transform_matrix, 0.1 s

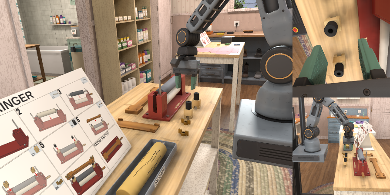R 387 -66 129, 0 17 -98, 100 -1 0, 50. Base. Camera 145 838 420, 40 -85 -34, -91 -40 -6
matrix: 0.006 1.000 0.004 0.387 0.985 -0.007 0.174 -0.066 0.174 0.003 -0.985 0.129; gripper: 0.050
base: 0.000 0.000 0.000

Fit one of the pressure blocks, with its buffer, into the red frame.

matrix: 0.007 1.000 -0.005 0.371 0.980 -0.006 0.200 -0.051 0.200 -0.006 -0.980 0.105
